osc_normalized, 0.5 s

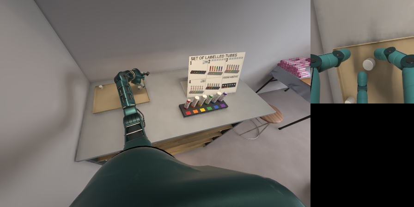R 720 -116 84, 34 -37 -87, -59 63 -50, 47, tips 0 -32 152, 27 16 152, -28 16 153. Base. Head -18 53. Camera 100 -23 641, 56 -19 -80, -32 -95 0

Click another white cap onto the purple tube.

[0.086, 0.095, -0.113, -0.003, 0.008, 0.039, 0.36, 0.000, 0.000, 0.000, 0.000, 0.000, 0.000, 0.000, 0.000, 0.000, 0.000, 0.000, 0.000, 0.000, 0.000]
